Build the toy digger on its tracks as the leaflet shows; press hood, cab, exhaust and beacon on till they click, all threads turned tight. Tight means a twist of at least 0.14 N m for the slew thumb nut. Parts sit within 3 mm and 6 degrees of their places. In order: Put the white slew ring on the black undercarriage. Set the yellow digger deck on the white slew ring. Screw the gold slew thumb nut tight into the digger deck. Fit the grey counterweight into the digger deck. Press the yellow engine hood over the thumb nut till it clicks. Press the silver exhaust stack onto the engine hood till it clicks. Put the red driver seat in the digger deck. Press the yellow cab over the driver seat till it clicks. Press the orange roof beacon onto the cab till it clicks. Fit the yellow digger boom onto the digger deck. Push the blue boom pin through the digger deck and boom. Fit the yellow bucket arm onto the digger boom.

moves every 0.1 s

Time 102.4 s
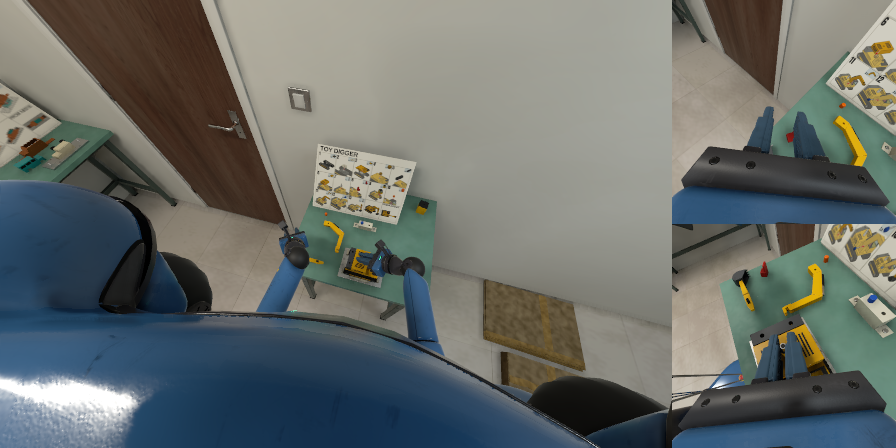C560 R525709331435564541554501584011e557650230 L458699355475564573595500532030e446647238

hold
R501501500500500500510
hold
hold
hold
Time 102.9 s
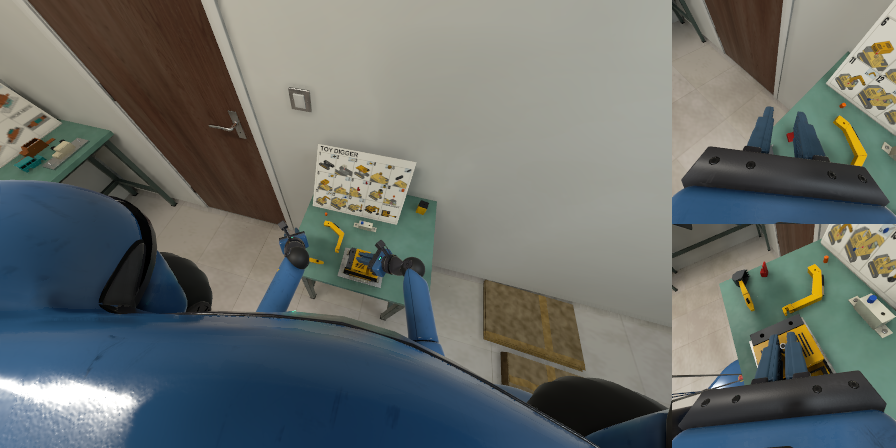C560 R526709332435564541554500584011e558650230 L458699355475564573595500532030e446647238

hold
hold
hold
hold
R502495498 L500500501499497500500
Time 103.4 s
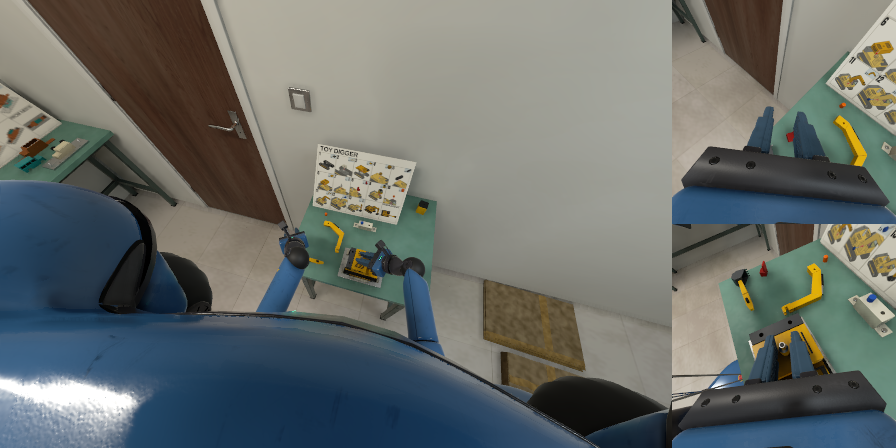C560 R526709332435564541554500584021e557650230 L458699355475564572594500533030e446647238

R505489497 L501501502499493500500
R509483495500501500500 L503501503498488499500
R515478494 L504502503497482498500
R526475495500503500500 L504502504496476497500
R536473498500505500500 L504502504495471497500
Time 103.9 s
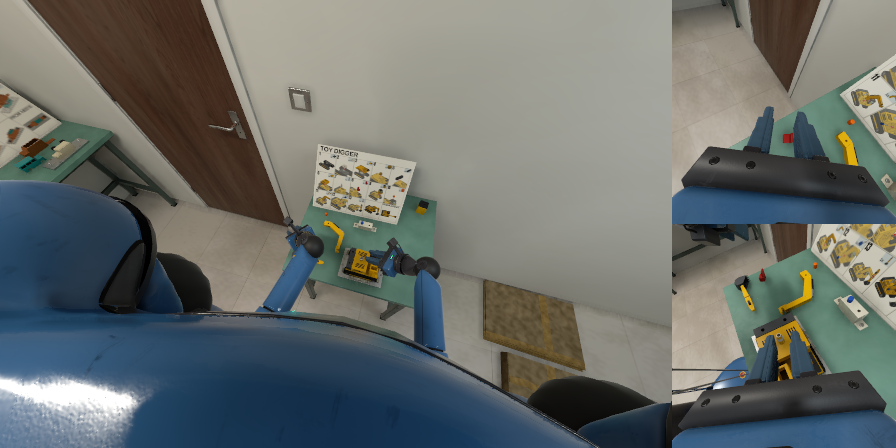C560 R536697329437564544557500582021e557650226 L459700357455569557578500562030e449650250

R545474500500507500500 L505503504495469496500
R551476502500508500500 L506503503496469496500
R553476503499509500500 L506502502497469495500
R554476503499510500500 L506502501497468495511
R554475503500510499500 L506502501497468494500
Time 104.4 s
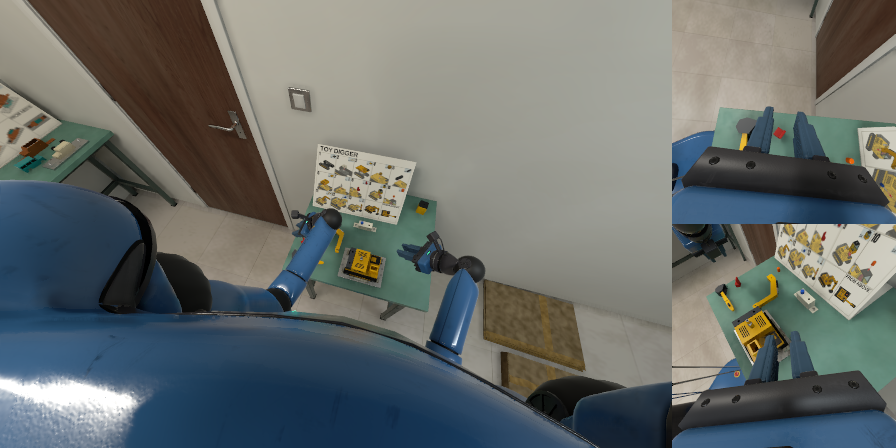C560 R564684330445564553570501571021e556650228 L462701358438576519529500596030e461649274

R553475503500510499500 L507502501498469494500
R552476502500509500500 L508502502499469494500
R551477502500508500500 L509502503500469494500
R546479503500507500500 L509503503501469494500
R539483502500506500500 L509505503502470494500
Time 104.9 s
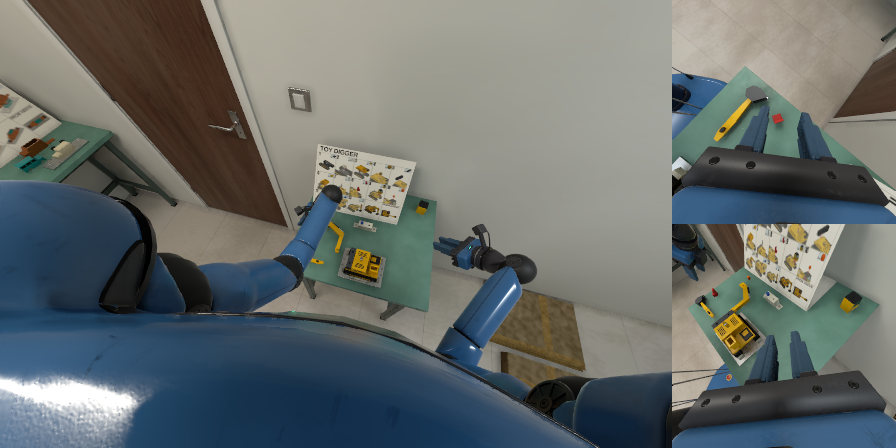C560 R591671331454564561580500560021e563650237 L467703360447583483470500595041e468642295

R530486501500505499500 L508507503502473495500
R523489501500503499500 L507508503502478496500
R515492501 L504512502502485497500
R509495500500501500500 L502515501501492498500
R504498500 L500514500500497499500
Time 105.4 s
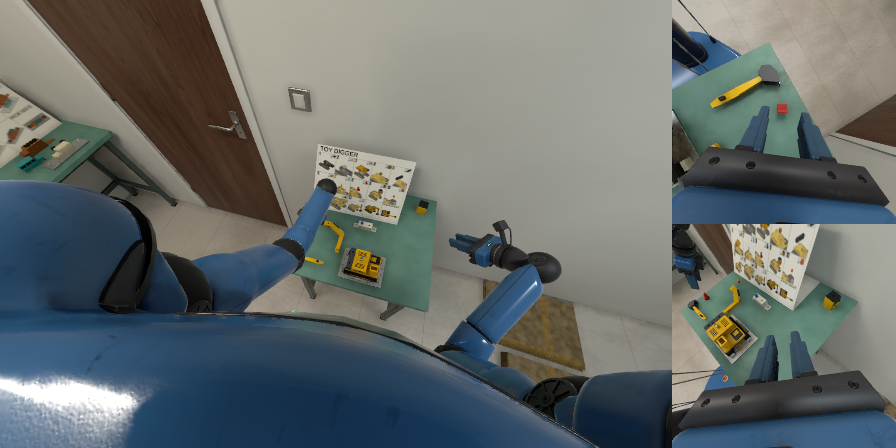C560 R601667331457565563583500556021e569649241 L470709361459586471442500582041e469637305

L499510499500499500500
L499506498
L499503499
hold
hold
hold
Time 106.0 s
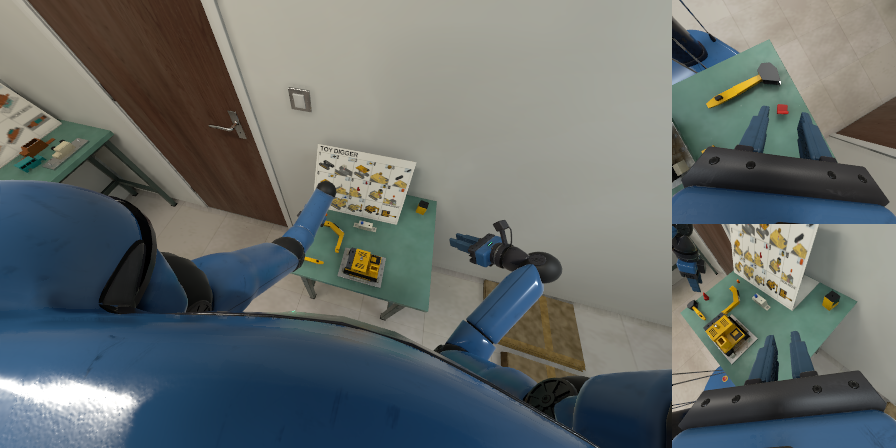C560 R601667331457565563583500556021e569649242 L469712360459586471442500581041e469637306

L499504499500499500500
L497508498500498500500
L494514497500496500500
L493520496501494500500
L493522495501493500500
